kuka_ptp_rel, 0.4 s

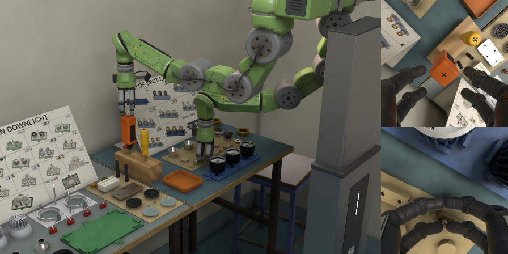R joints -35 1 38 50 145 109 60, 445 55 18, 0 0 -100, -50 87 0, 0, tips 18 -6 131, 18 7 132, -18 9 131, -18 -10 131. L joints 10 28 52 30 55 -141 -1, 626 293 257, 0 0 -100, -71 71 0, 52, tips 18 34 147, 18 -34 147, -18 -34 146, -18 34 147. Torso joints 799. Base. Camera -807 1560 995, 61 -69 -39, -75 -66 0

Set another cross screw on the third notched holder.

R: PTP_REL {A1 -0.31, A2 -2.74, A3 4.44, A4 2.28, A5 -2.92, A6 5.67, A7 -2.61}
R: SET_thumb({thumb_x 0.0, thumb_y 1.6, thumb_z 0.3})
R: SET_index({index_x 0.0, index_y -1.5, index_z 0.4})
R: SET_middle({middle_x 0.0, middle_y -2.1, middle_z 0.5})
R: SET_ring({ring_x 0.0, ring_y 1.8, ring_z 0.2})
L: PTP_REL {A1 0.01, A2 -0.15, A3 0.17, A4 0.04, A5 0.06, A6 -0.08, A7 0.05}
L: GRIP(52.3)
